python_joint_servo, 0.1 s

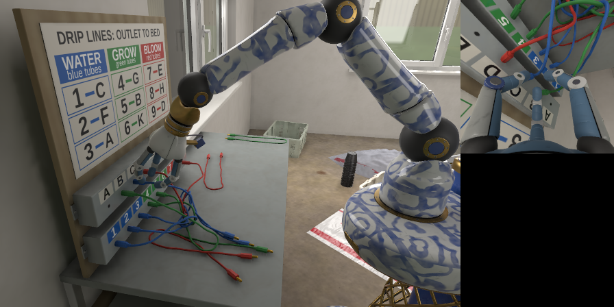R joints 26 37 24 87 -38 33 -73, 685 -130 185, 46 -18 -87, 4 98 -18, 27, tips 0 -22 147, 19 11 147, -19 11 147. Torso joints 513. Base. Camera 608 530 529, -16 -90 -40, -98 18 0
arm.servo_j([0.445, 0.653, 0.411, 1.521, -0.659, 0.584, -1.269])
arm.gripper.move(0.027)
arm.move_thumb(0.000, -0.022, 0.147)
arm.move_index(0.019, 0.011, 0.147)
arm.move_middle(-0.019, 0.011, 0.147)
torso.move(0.513)
base.move(0.000, 0.000, 0.000)

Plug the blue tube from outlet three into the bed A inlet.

arm.servo_j([0.445, 0.593, 0.394, 1.569, -0.586, 0.593, -1.129])
arm.gripper.move(0.028)
